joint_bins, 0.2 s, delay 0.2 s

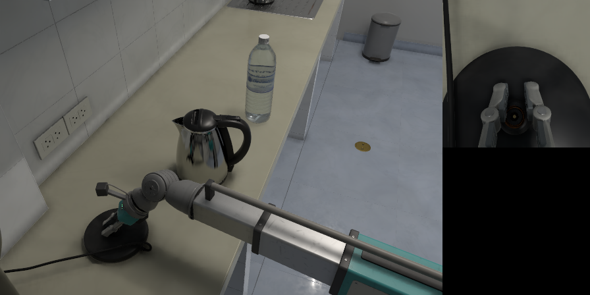R joints 52 146 127 33 -53 133, 654 -632 34, 71 -20 -67, -27 -96 0, 16. Torso joints 525. Camera 629 4 797, -31 -69 -66, -91 40 0

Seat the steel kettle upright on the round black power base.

132 123 123 130 126 124 56 128
